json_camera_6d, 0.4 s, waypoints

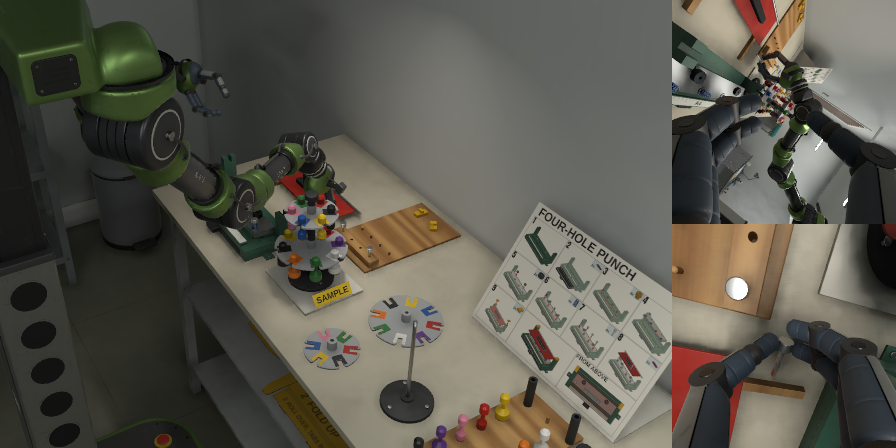R -37 -2 2041, 4 91 42, -60 36 -72, 9, tips 0 -14 145, 12 11 146, -12 13 147. L -308 -320 2128, 75 62 -22, 52 -77 -37, 40, tips 0 29 146, 12 -28 146, -12 -28 147. Base. Camera 2038, 2 -81 -58
{"right": {"position": [-0.037, -0.002, 2.041], "rotation": [0.800, 0.224, -0.557, -0.599, 0.357, -0.717], "gripper": 0.009, "thumb": [0.000, -0.014, 0.145], "index": [0.012, 0.011, 0.146], "middle": [-0.012, 0.013, 0.147]}, "left": {"position": [-0.308, -0.320, 2.128], "rotation": [0.403, -0.162, 0.901, 0.524, -0.766, -0.372], "gripper": 0.040, "thumb": [0.000, 0.029, 0.146], "index": [0.012, -0.028, 0.146], "middle": [-0.012, -0.028, 0.147]}, "base": [0.000, 0.000, 0.000]}

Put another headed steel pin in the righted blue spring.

{"right": {"position": [-0.069, -0.043, 2.030], "rotation": [0.594, 0.543, -0.594, -0.783, 0.218, -0.583], "gripper": 0.005, "thumb": [0.000, -0.011, 0.145], "index": [0.012, 0.011, 0.146], "middle": [-0.012, 0.010, 0.146]}, "left": {"position": [-0.309, -0.322, 2.125], "rotation": [0.400, -0.151, 0.904, 0.529, -0.767, -0.362], "gripper": 0.040, "thumb": [0.000, 0.029, 0.146], "index": [0.012, -0.027, 0.147], "middle": [-0.012, -0.028, 0.147]}, "base": [0.000, 0.000, 0.000]}
